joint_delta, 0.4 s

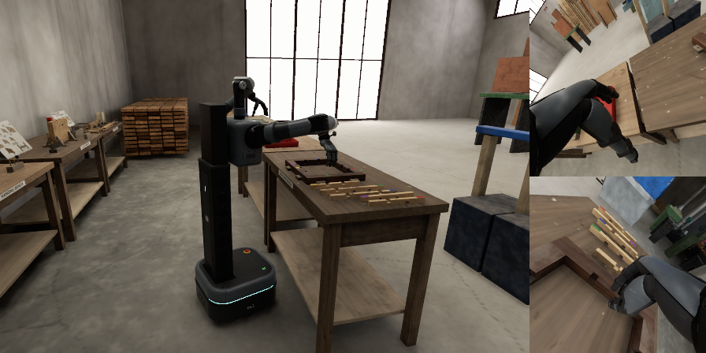R joints 89 80 -85 106 -99 113 -38, 472 -308 94, 0 0 -100, -22 -98 0, 13, tips 17 32 124, 25 61 125, 6 62 125, -14 62 121. L joints -6 85 50 121 92 -98 26, 428 430 303, 0 0 -100, -100 0 0, 96, tips 17 13 122, 29 -106 123, 6 -107 125, -18 -107 121. Torso joints 565. Base. Camera -716 -1587 542, 48 82 -30, 86 -51 0

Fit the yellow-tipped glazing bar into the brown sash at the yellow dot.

R489663465577459436410530t500485500i501516500m500515500r499514500 L500501499498500500499500 B500500500
